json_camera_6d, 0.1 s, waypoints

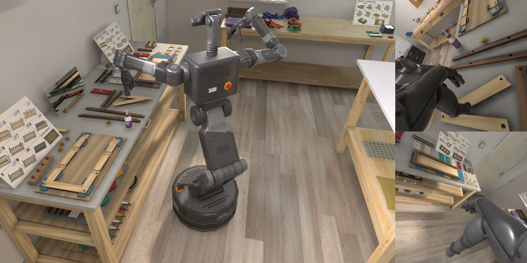R 259 -640 2048, -1 79 62, -72 -43 54, 96, tips 15 -12 123, 21 106 124, 4 106 125, -13 107 122, -28 104 102. L -481 -269 1995, 1 76 65, -32 -61 72, 46, tips 15 -16 124, 24 -77 125, 6 -77 125, -10 -40 66, -21 -39 60. Base. Camera 1119, 1 -79 -62
{"right": {"position": [0.259, -0.640, 2.048], "rotation": [-0.691, 0.438, -0.575, -0.723, -0.433, 0.538], "gripper": 0.096, "thumb": [0.015, -0.012, 0.123], "index": [0.021, 0.106, 0.124], "middle": [0.004, 0.106, 0.125], "ring": [-0.013, 0.107, 0.122], "little": [-0.028, 0.104, 0.102]}, "left": {"position": [-0.481, -0.269, 1.995], "rotation": [-0.948, 0.214, -0.237, -0.319, -0.613, 0.723], "gripper": 0.046, "thumb": [0.015, -0.016, 0.124], "index": [0.024, -0.077, 0.125], "middle": [0.006, -0.077, 0.125], "ring": [-0.010, -0.040, 0.066], "little": [-0.021, -0.039, 0.060]}, "base": [0.000, 0.000, 0.000]}

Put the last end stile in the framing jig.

{"right": {"position": [0.260, -0.640, 2.048], "rotation": [-0.693, 0.441, -0.570, -0.721, -0.434, 0.540], "gripper": 0.096, "thumb": [0.015, -0.012, 0.123], "index": [0.021, 0.106, 0.124], "middle": [0.004, 0.106, 0.125], "ring": [-0.013, 0.107, 0.122], "little": [-0.028, 0.104, 0.102]}, "left": {"position": [-0.481, -0.265, 1.998], "rotation": [-0.944, 0.222, -0.243, -0.329, -0.611, 0.720], "gripper": 0.047, "thumb": [0.016, -0.016, 0.124], "index": [0.024, -0.078, 0.125], "middle": [0.006, -0.078, 0.125], "ring": [-0.010, -0.040, 0.066], "little": [-0.021, -0.039, 0.060]}, "base": [0.000, 0.000, 0.000]}
